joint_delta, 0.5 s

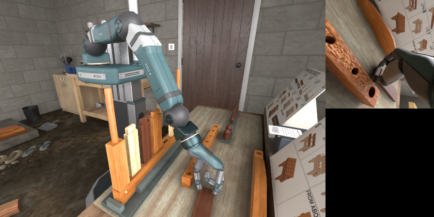R joints -74 77 70 -7 -28, 248 665 804, 31 4 -95, -12 99 1, 14, tips 15 27 124, 16 68 125, 6 44 68. Torso joints 756. Base. Camera 623 749 1199, -80 -50 -34, -52 85 -2

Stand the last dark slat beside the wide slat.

R515451517565714486t502511497i500488497m500501496 B500500500
